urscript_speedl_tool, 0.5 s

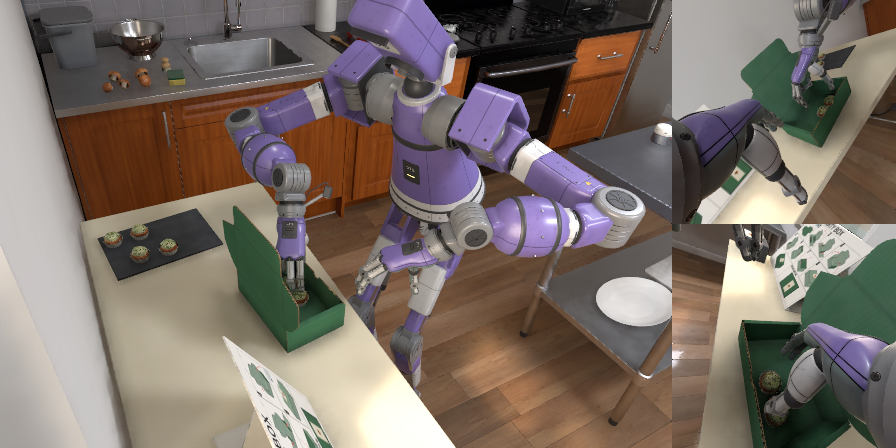R -44 832 909, 10 99 6, -8 7 -99, 76, tips 15 1 125, 24 92 126, 6 92 125, -10 40 66. L 144 756 795, -17 99 0, 98 17 2, 96, tips 15 12 123, 21 -104 125, 4 -106 126, -13 -106 122. Base. Camera 1772, 3 60 80, 100 -5 0

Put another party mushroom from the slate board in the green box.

speedl(in_tool([-0.137, -0.168, -0.025, -0.02, 0.02, 0.03]), a=5) # right
rq_move(51) # right
set_thumb([0.000, 0.000, 0.000]) # right
set_index([0.000, 0.000, 0.000]) # right
set_middle([0.000, 0.000, 0.000]) # right
set_ring([0.000, 0.000, 0.000]) # right
speedl(in_tool([0.000, 0.000, 0.000, 0.00, 0.00, 0.00]), a=5) # left
rq_move(0) # left
set_thumb([0.000, 0.000, 0.000]) # left
set_index([0.000, 0.000, 0.000]) # left
set_middle([0.000, 0.000, 0.000]) # left
set_ring([0.000, 0.000, 0.000]) # left
set_base([0.000, 0.000, 0.000])
